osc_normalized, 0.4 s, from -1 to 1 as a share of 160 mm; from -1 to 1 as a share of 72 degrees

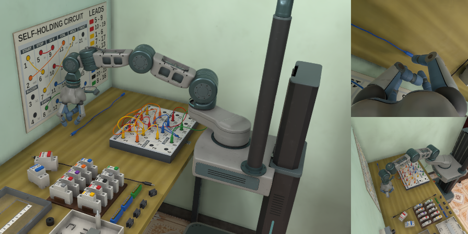R 742 67 36, 4 4 -100, 24 97 5, 0, tips 0 28 121, 20 0 158, 0 45 157, -20 0 157. Base. Camera -162 1314 870, 29 -83 -47, -93 -36 6

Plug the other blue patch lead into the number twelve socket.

[-0.001, -0.098, -0.202, -0.099, -0.044, 0.141, 1.00, 0.000, 0.000, 0.000, 0.000, 0.000, 0.000, 0.000, 0.000, 0.000, 0.000, 0.000, 0.000, 0.000, 0.000, 0.000]
